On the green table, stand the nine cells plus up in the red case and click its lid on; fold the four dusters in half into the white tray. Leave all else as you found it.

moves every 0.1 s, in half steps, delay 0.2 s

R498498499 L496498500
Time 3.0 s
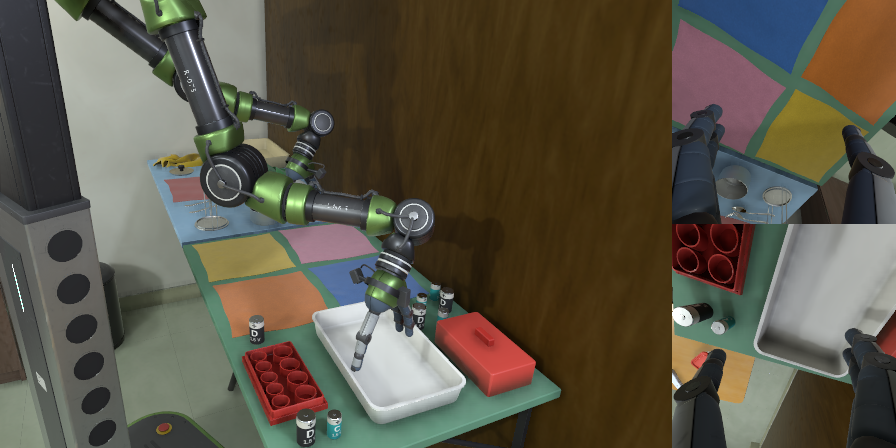C524 R527648446500600500566500575126t500425646i512574647m488574647e455579480 L479638589500600500434500425126t500575645i512426647m488426647e413551580

hold
L499498502499502497500
L503498503499506493500
L508498508497510488500
R496498500 L512498512497514481500
L517496516497520477500
L520494520495526472500
L522490520495530467500
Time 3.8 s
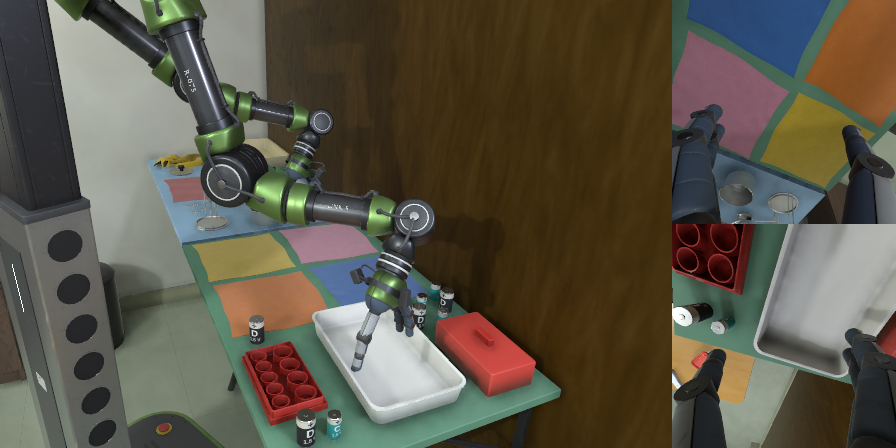C524 R527648445500600500566500575126t500425646i512574647m488574647e455579480 L482638591507600498430504429126t500575645i512426647m488426647e412553580

L525486524495536461500
L524482526499540458500
L521478527500546456500
L516472529501552452500
L511466529504556451500
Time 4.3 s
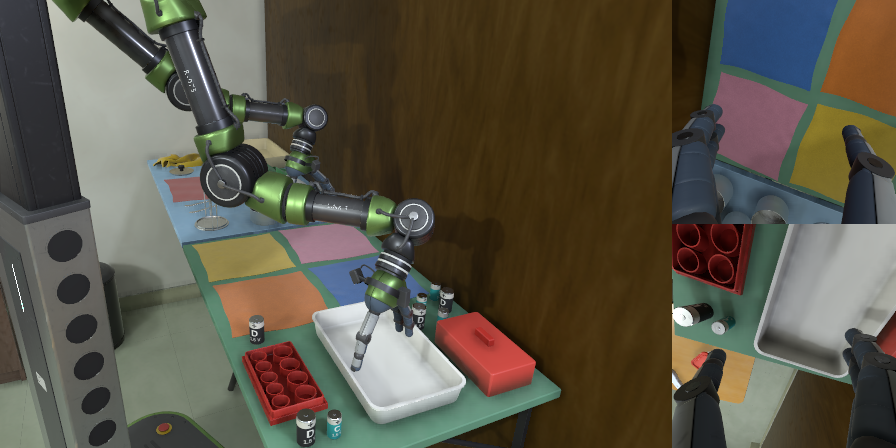C524 R527648446500600500566500575126t500425646i512574647m488574647e455579480 L487636595528596492419519444126t500575645i512426647m488426647e407557581

L503462528506562450500
L492456527511566450500
L481452524515570452500
L468448523518572453500
L455448522522576455500
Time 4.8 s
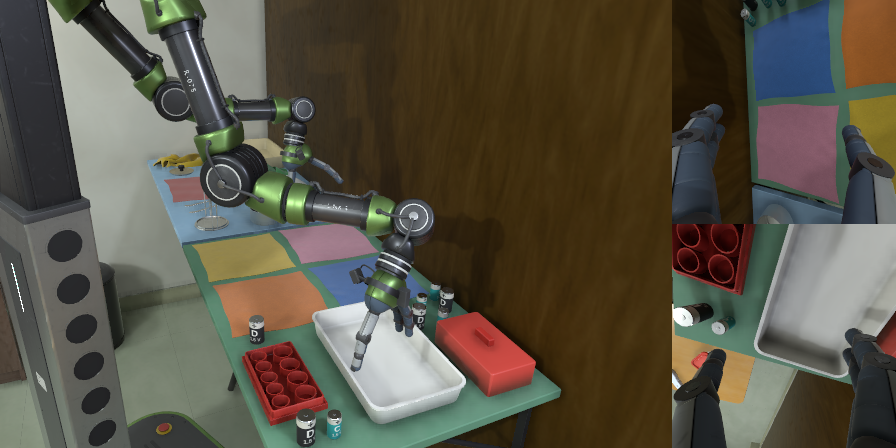C524 R527648446500600500566500575126t500425646i512574647m488574647e455579480 L490628601554581476416552485126t500575645i512426647m488426647e395566582

L443448521527578459500
L430450520531580463500
L419452521536580468500
L409454524539580471500
L400458524543580477500
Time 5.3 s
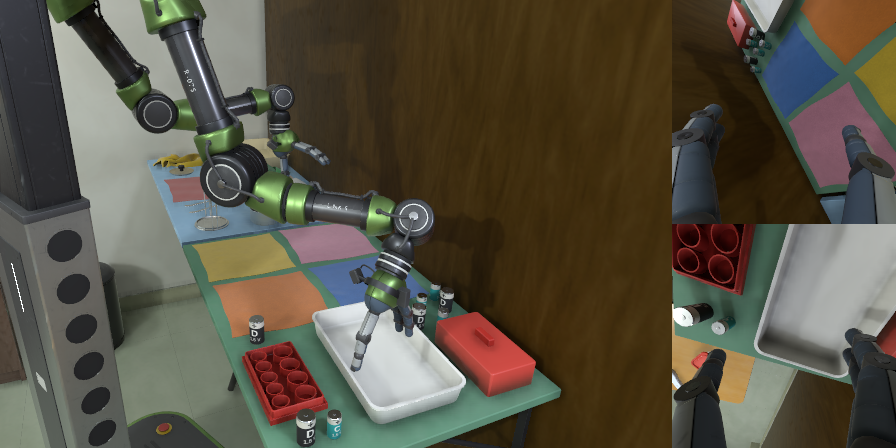C524 R527648446500600500566500575126t500425646i512574647m488574647e455579480 L480617605558569457441572536126t500575645i512426647m488426647e382573580

L393460525547578483500
L388464527549576489500
L386466531549572493500
L384466535549568497500
L384466536549564502500
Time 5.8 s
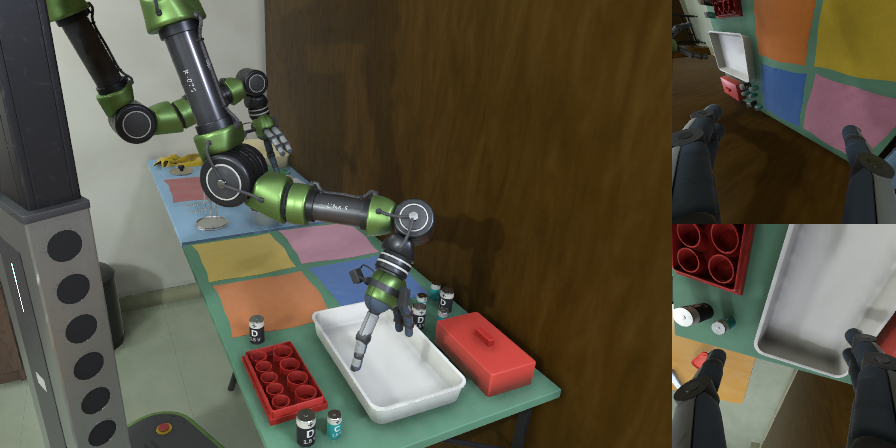C524 R527648446500600500566500575126t500425646i512574647m488574647e455579480 L462610610544576451479561576126t500575645i512426647m488426647e371578577

L385466537550560506500
L390466537548556510500
L397464536545550513500
L404464534542544514500
L409464532539540515500
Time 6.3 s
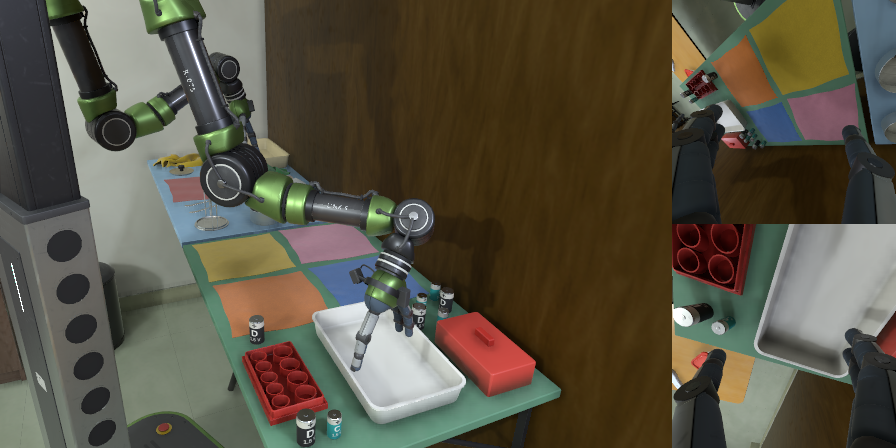C524 R527648446500600500566500575126t500425646i512574647m488574647e456579480 L436603618521592468522528594126t500575645i512426647m488426647e358582570

L417466529536534513500
L427468527531530514500
L438470523527524514500
L446474518523520512500
L459480515518514510500
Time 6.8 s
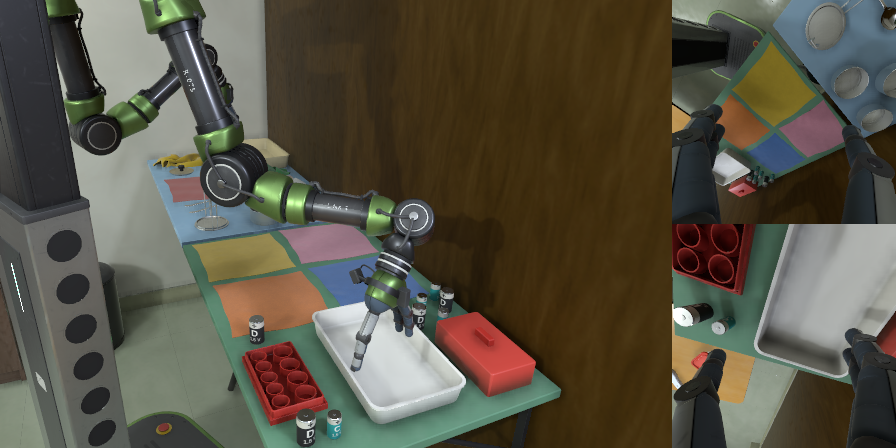C524 R527648445500600500566500575126t500425646i512574647m488574647e456579480 L420596625508599488543508590126t500575645i512426647m488426647e353583566

L470486509512510507500
L481490505
L488494501504502502500
hold
hold
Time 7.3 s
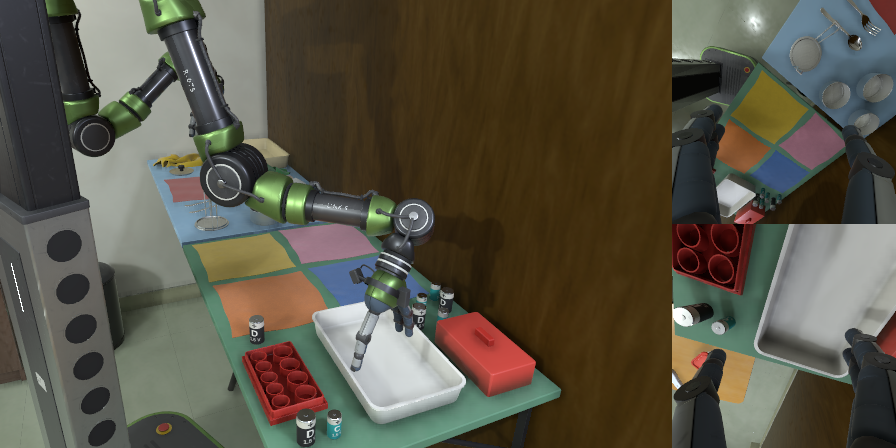C524 R527648445500600500566500575126t500425646i512574647m488574647e456579480 L412592628500600499552501585126t500575645i512426647m488426647e350583563

L497500501
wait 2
B495506500
B487516500
B479526500
B478528500
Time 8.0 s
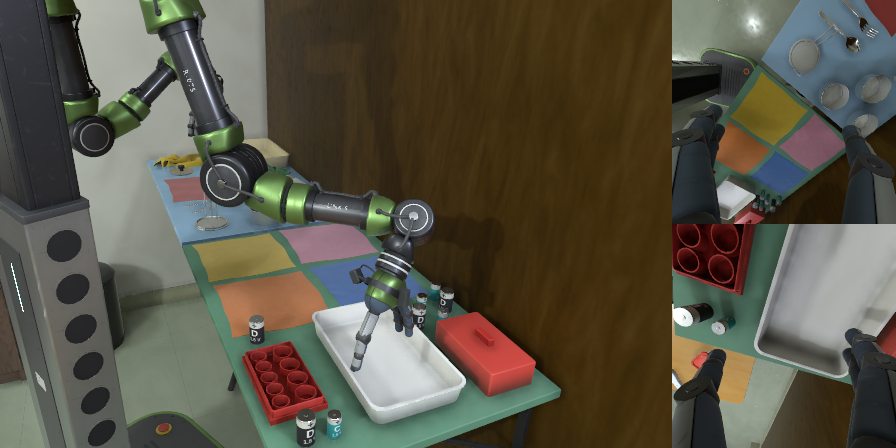C524 R526648446499600500566501575126t500425646i512574647m488574647e452579480 L411592628499600500552500585126t500575645i512426647m488426647e346583563

B484521500
hold
hold
hold
hold
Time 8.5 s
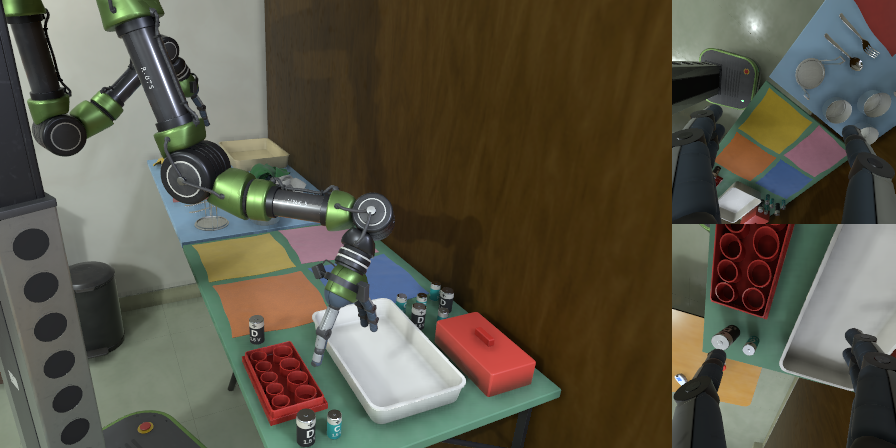C524 R509646446501600500566499575126t500425646i512574647m488574647e441579481 L394592629501600500552499585126t500575645i512426647m488426647e335583564

hold
hold
hold
hold
hold
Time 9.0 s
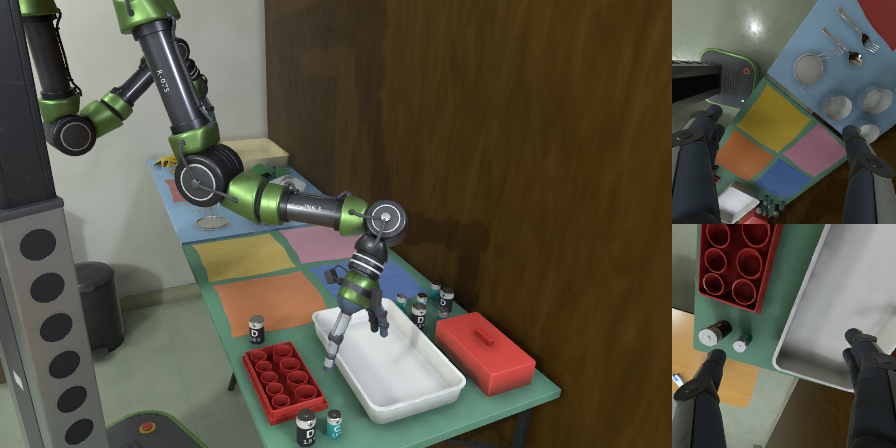C524 R514648446499600500566500575126t500425646i512574647m488574647e442579481 L399592629499600500552500585126t500575645i512426647m488426647e336583564

hold
hold
hold
hold
hold
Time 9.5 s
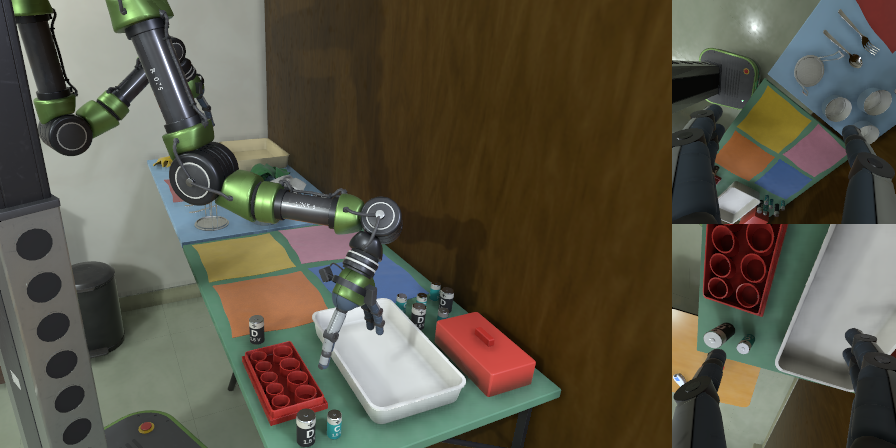C524 R513648446500600500566500575126t500425646i512574647m488574647e442579481 L399592629500600500552500585126t500575645i512426647m488426647e336583564

R497496501499502497500
R506498501498504495500
R518498504498506490500
R529496504497510488500
R539494506495514481500
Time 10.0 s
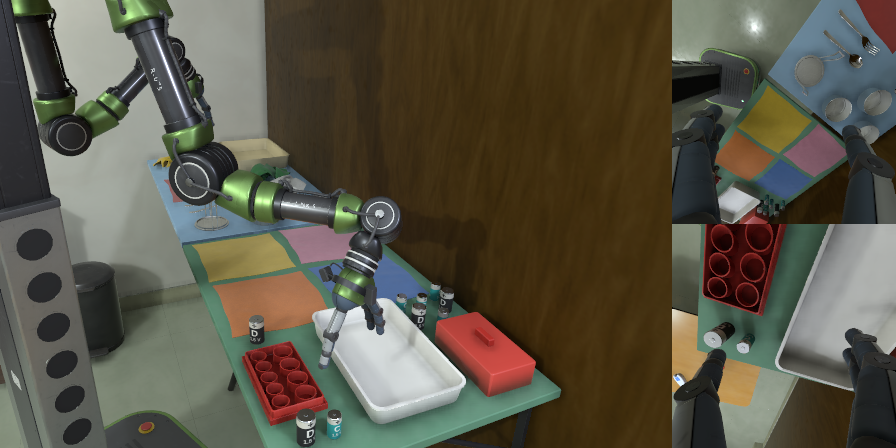C524 R513648446501600499567500574126t500425646i512574647m488574647e442579481 L398592629500600500552500585126t500575645i512426647m488426647e336583564

R545492507493518475500
R553488508493522471500
R563484510493526466500
R571480512493530462500
R579478515493534460500
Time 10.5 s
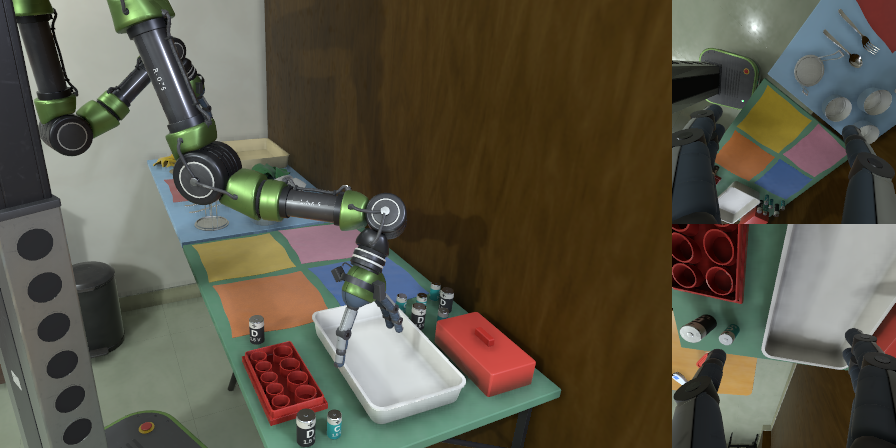C524 R523646448516599494574492566126t500425646i512574647m488574647e444578481 L398592629500600500552500585126t500575645i512426647m488426647e336583564

R582472516495540456500
R585466520497544453500
R584462522498548449500
R585456524502552446500
R583450525504556445500
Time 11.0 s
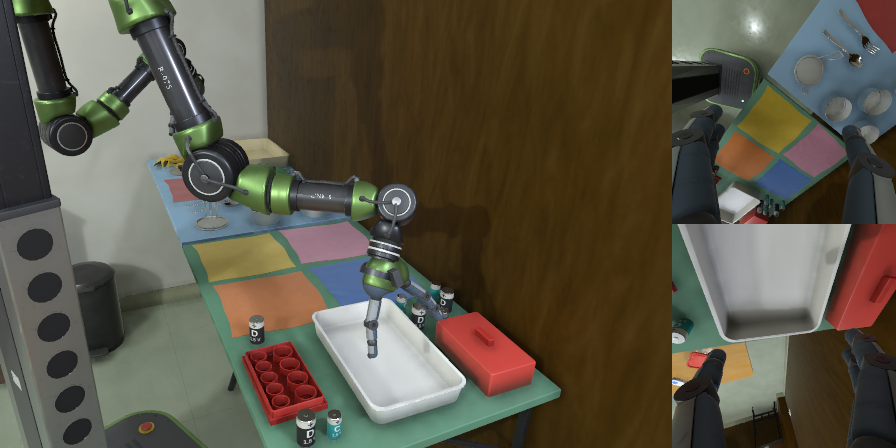C524 R541641451541589482584470546126t500425646i512574647m488574647e448577482 L398592629500600500552500585126t500575645i512426647m488426647e336583564

R579448528509560445500
R573446532512564447500
R565446535517568446500
R559446539521570448500
R549450543524572449500
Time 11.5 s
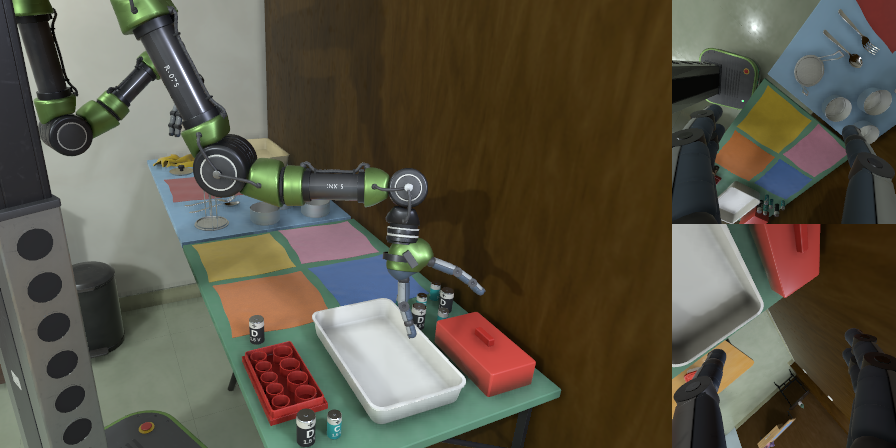C524 R559631456561570463578437509126t500425646i512574647m488574647e453575485 L398592629500600500552500585126t500575645i512426647m488426647e336583564

R541452546530574452500
R531456553535576454500
R523462558540576459500
R517468566543576462500
R510474572547576468500
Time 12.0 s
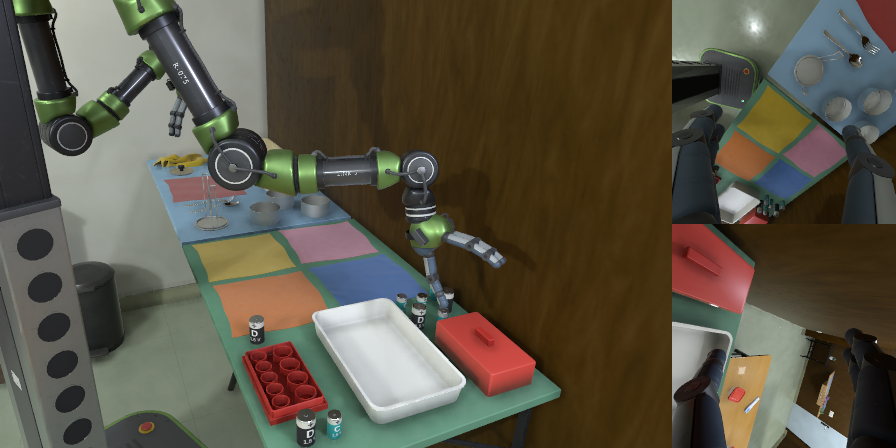C524 R568622464559559445548419466126t500425646i512574647m488574647e457573488 L398592629500600500552500585126t500575645i512426647m488426647e336583564

R503480582550576471500
R500482590552574477500
R495488596555570480500
R491488601555568485500
R488490606555564489500
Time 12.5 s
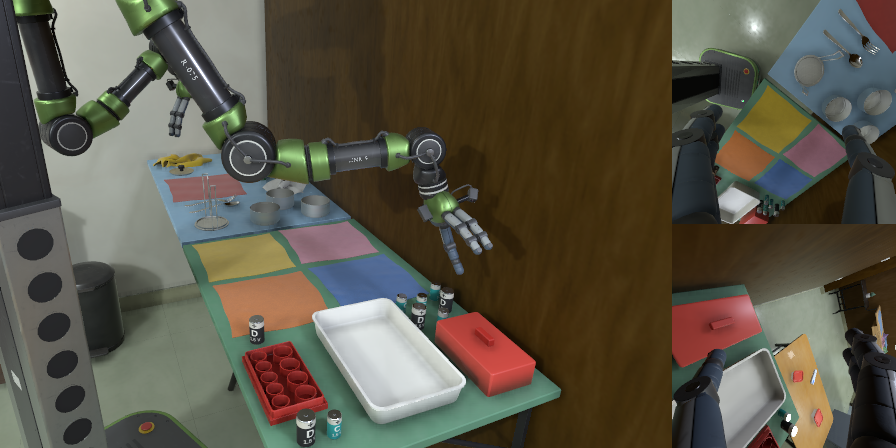C524 R570617481539568438495434425126t500425646i512574647m488574647e462570493 L398592629500600500552500585126t500575645i512426647m488426647e336583564

R487490610555562494500
R488488613554558497500
R487486610553554499500
R488484608551548503500
R486484603549544504500
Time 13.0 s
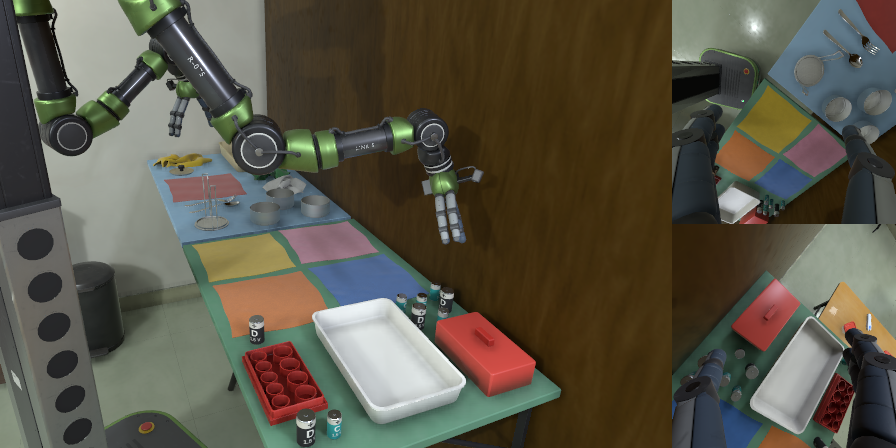C524 R568616504519587455455467417126t500425646i512574647m488574647e465568498 L398592629500600500552500585126t500575645i512426647m488426647e336583564

R487480599545540507500
R486482592541536507500
R488480582536532507500
R488482571532526507500
R491482561528522506500
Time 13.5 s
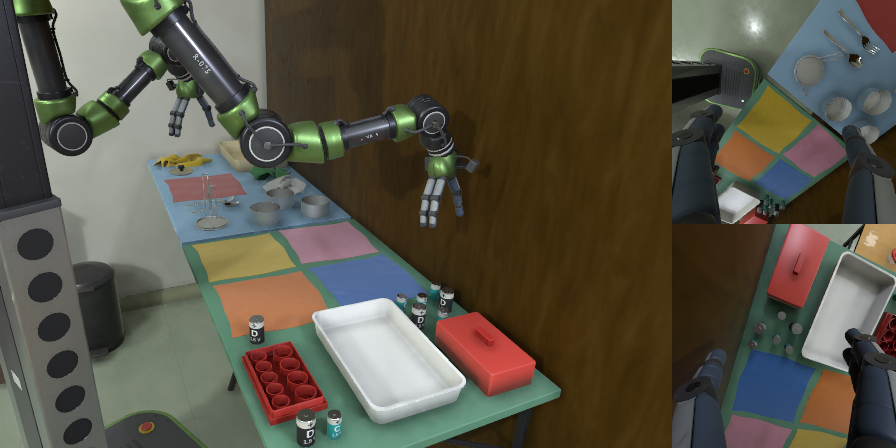C524 R566613525506598482432491428126t500425646i512574647m488574647e467566501 L398592629500600500552500585126t500575645i512426647m488426647e336583564

R492484549522516505500
R493486536516512503500
R494490524510508502500
R496494514
Rt500497499
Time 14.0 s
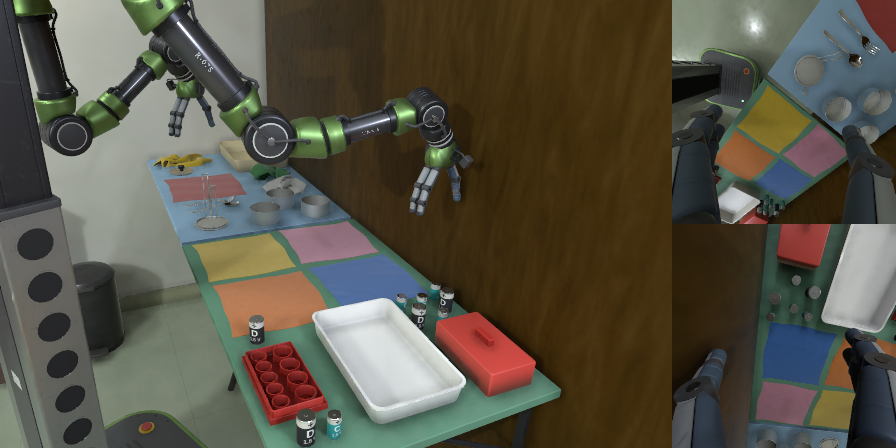C524 R565610537500600498423499437126t500427646i512574647m488574647e468565503 L398592629500600500552500585126t500575645i512426647m488426647e335583564

hold
Rt500495498
hold
Rt500494497
R493498497500496500500t500502498i500494500m500494500
R479498489500490500500t500509499i500488500m500488500
R461498474500482500500t500510500i500489500m500489500
R441500461501474498500t500511499i500490499m500490499
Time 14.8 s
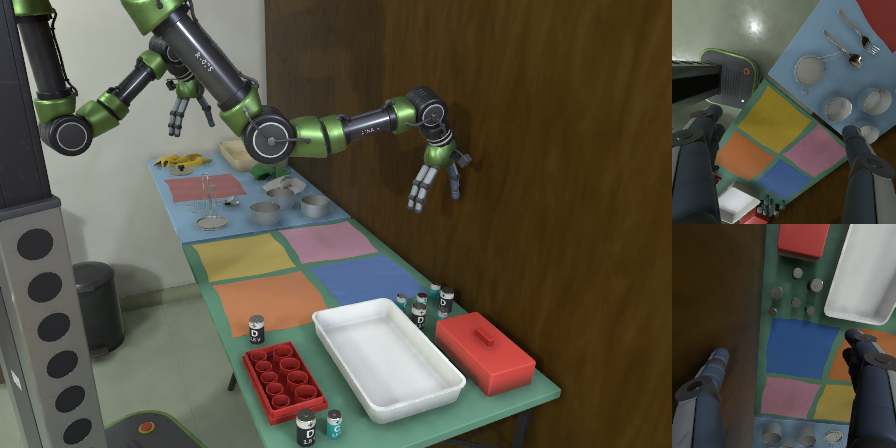C524 R564610538500600500422500438126t500428646i512572647m488572647e468565503 L398592629500600500552500585126t500575645i512426647m488426647e336583564

R434500456503466499500t500511499i500489499m500489499
R442500464503460499500t500511500i500489500m500489500
R458500475500458500500t500512500i500488500m500488500
R476502485500458500500t500512500i500487500m500487500
R486504492499458502500t500512500i500488500m500488500
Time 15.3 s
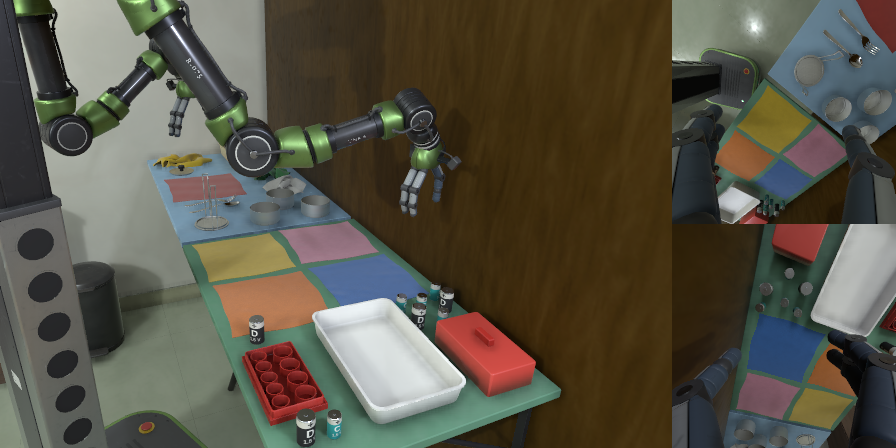C524 R554610531501600501435501424092t500445645i512554646m488554646e460571498 L398592629500600500552500585126t500575645i512426647m488426647e335583564

R490504493499460502500t500512500i500488500m500488500
R490502493500460500500t500512500i500488500m500488500
R488502493500460500500t500501500i500499500m500499500
R490500493500458500500t500509498i500493499m500493499
R490500493500458500500t500505500i500495500m500495500
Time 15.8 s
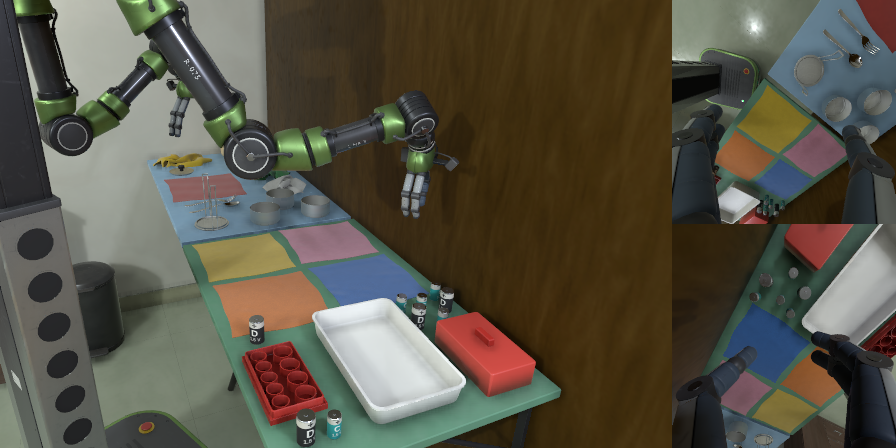C524 R551611529500600500460500408056t500463646i512536647m488536647e460571496 L398592629500600500552500585126t500575645i512426647m488426647e336583564

R491502496500458500500t500508499i500493499m500493499
R489502495500460500500t500500501i500499501m500499501
R489504495500460500500t500505499i500496499m500496499
R490502493500460500500t500499501i500500501m500500501
R490502493500458500500
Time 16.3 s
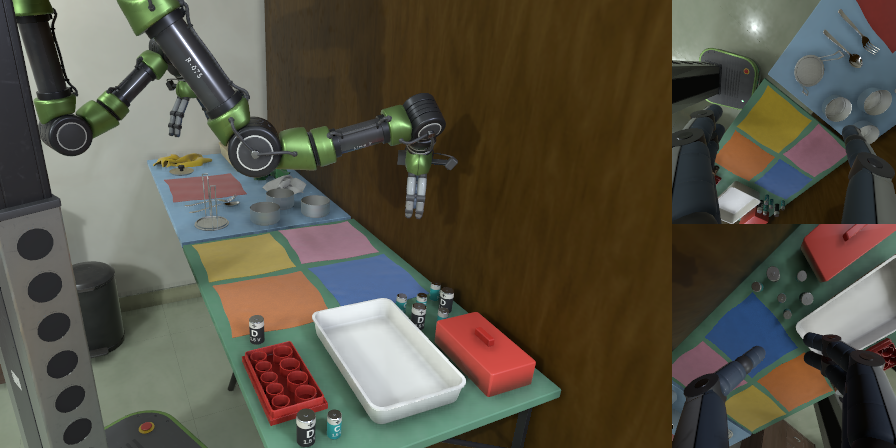C524 R550612528500600500489500401042t500471645i512529646m488529646e463569496 L398592629500600500552500585126t500575645i512426647m488426647e336583564

R490502493500458500500
R489502495500460500500t500499500
R491502496500466500500
R493500497500472500500
R495498498500480500500
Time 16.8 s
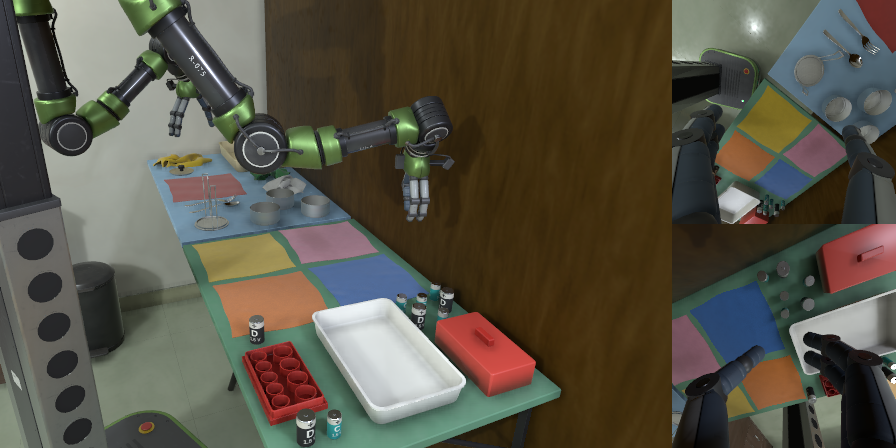C524 R548613527500600500518500402042t500470646i512529647m488529647e466567495 L398592629500600500552500585126t500575645i512426647m488426647e336583564

R495498498500486500500
hold
hold
hold
hold
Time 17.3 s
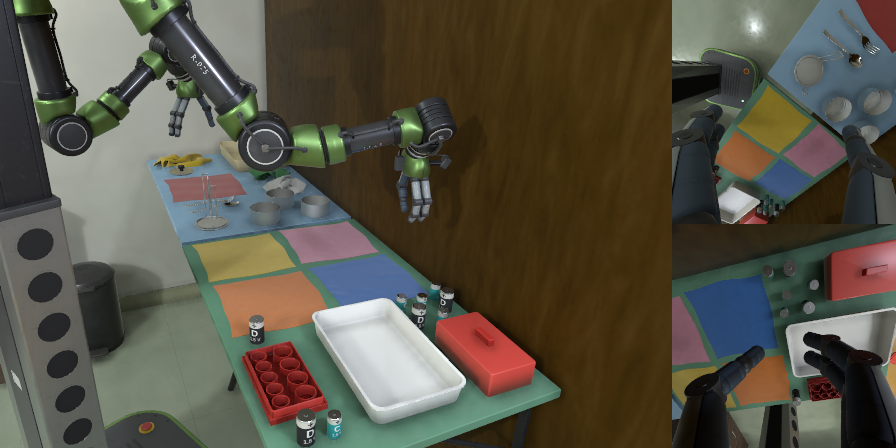C524 R548613526500600500532500405043t500470646i512529647m488529647e468566496 L398592629500600500552500585126t500575645i512426647m488426647e336583564

hold
R496498500
R494496499
hold
R494496499
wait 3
R497500501
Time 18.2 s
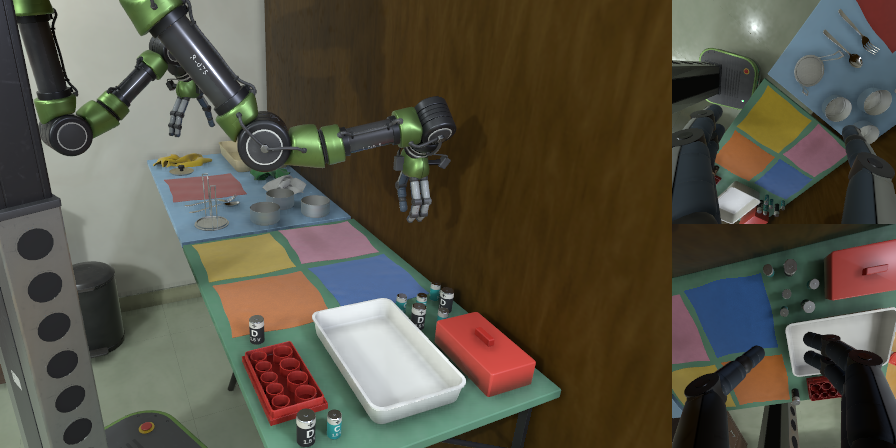C524 R547613526500600500532500405043t500470646i512529647m488529647e467567496 L398592629500600500552500585126t500575645i512426647m488426647e336583564

R497506501e502508501 L498508499e502510501
R497520501e502522501 L498522499e502522501
R496536498e502538501 L496540498e502538501
R496552498e502548501 L496554500e498548499
R496562498e502552501 L496564500e497554497
R497560501e502554501 L497562501e498554499
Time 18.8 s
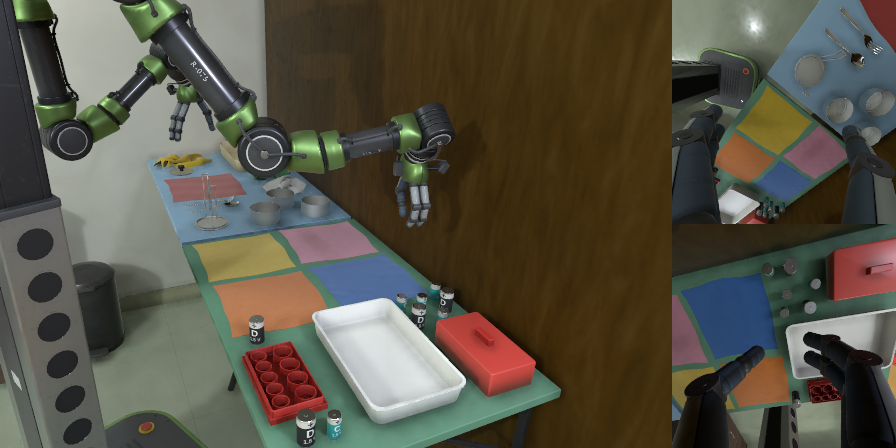C524 R547617526500600500532500405043t500470645i512529647m488529647e467569496 L398597629500600500552500585126t500575645i512426647m488426647e335586564

R497556501e502554501 L498558499e500554500
R497552501e502552501 L496554498e502554501
R496550498e502552501 L496552498e502554501
R496550498e502552501 L496552500e502554501
R496552498e502552501 L497552501e502554501
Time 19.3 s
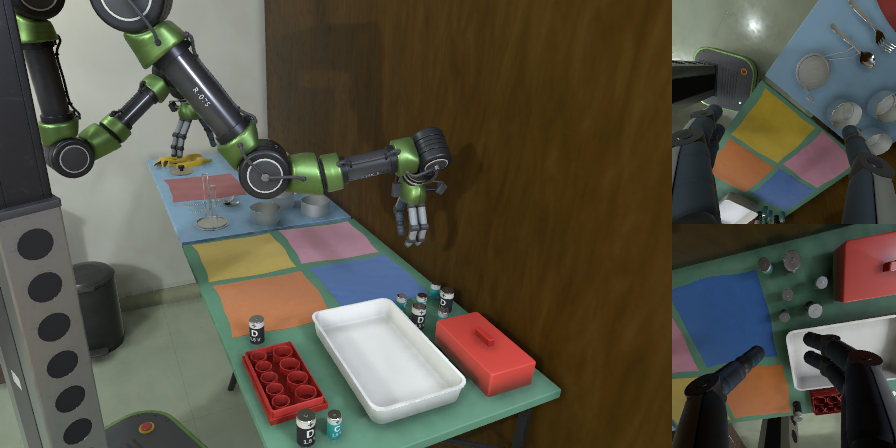C524 R547630526500600500532500405043t500470646i512529647m488529647e467580496 L398609629500600500552500585126t500575645i512426647m488426647e335597563

R497552501e502552501 L497552501e502554501
R497550501e504552502 L498550499e503554503
R497550501e504552502 L496552498e501554503
R498546499e502552501 L496548498e503554503
R498536499e504550502 L496538500e508552508
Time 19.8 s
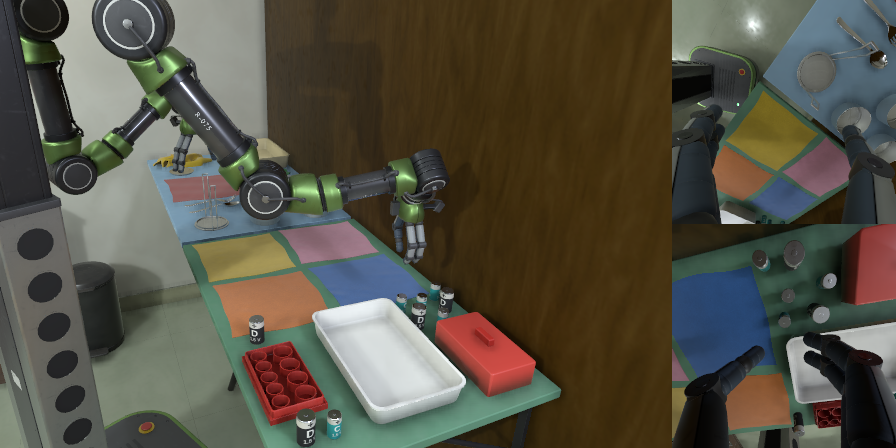C524 R547641526500600500532500405043t500470645i512529647m488529647e467592496 L398620629500600500552500585126t500575645i512426647m488426647e335608563

L497522501
hold
hold
hold
R496510500t500503500i500497500m500497500
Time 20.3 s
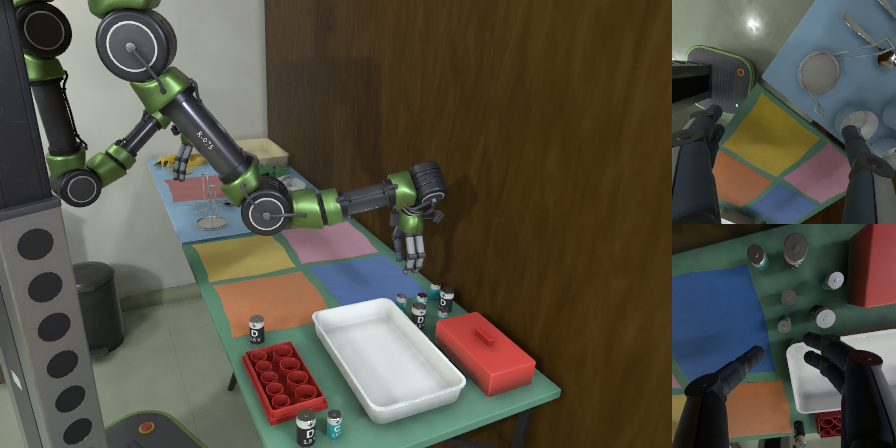C524 R547647526500600500532500405043t500470646i512529647m488529647e467600496 L398626629500600500552500585126t500575645i512426647m488426647e336617564

R496522500t500505499i500495499m500495499
R496540500t500503500i500497500m500497500
R497554501t500506499i500494499m500494499
R497562501t500500501i500501500m500501500
R498566499500498500500t500499500i500501500m500501500
R496566498
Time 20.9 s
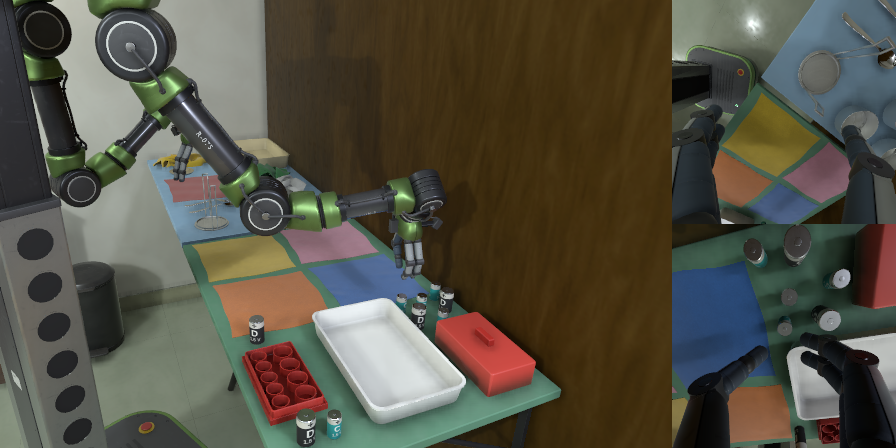C524 R547654526500600500532500405032t500475645i512524646m488524646e467600496 L398626629500600500552500585126t500575645i512426647m488426647e336617564

R496564498
R497556501
R497546501
R497532501
R498522499
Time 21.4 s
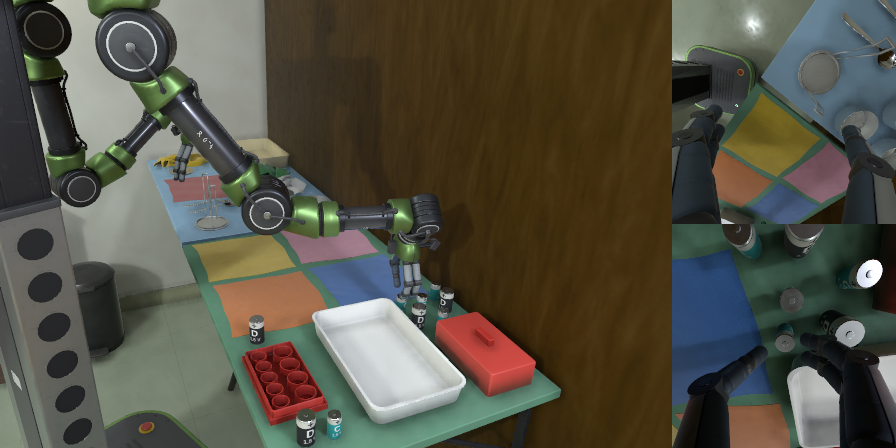C524 R547667526500600500533500406035t500473645i512526647m488526647e468600496 L398626629500600500552500585126t500575645i512426647m488426647e336617564

R498512499
hold
hold
hold
Rt500503500i500496500m500496500
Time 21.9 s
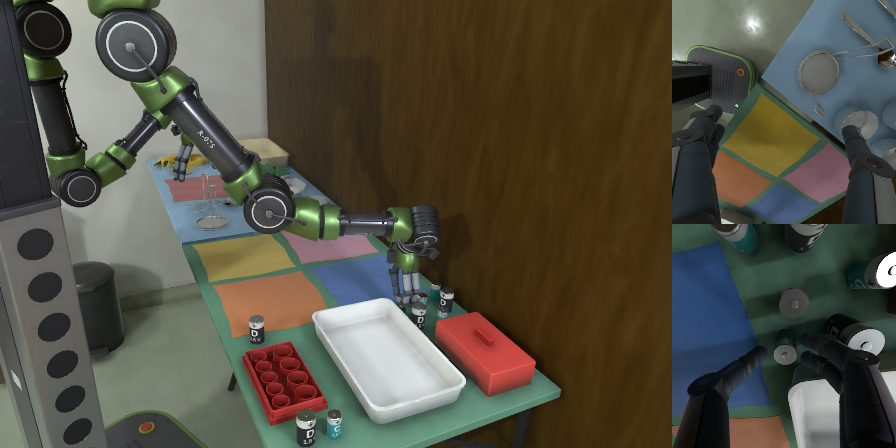C524 R547671526500600500533500406036t500473645i512526647m488526647e469599496 L398626629500600500552500585126t500575645i512426647m488426647e336617564

Rt500511500i500489500m500489500
Rt500503499i500497499m500497499
Rt500501500i500498500m500498500
Rt500504500i500495500m500495500
Rt500503501i500496501m500496501
Rt500504500i500495500m500495500
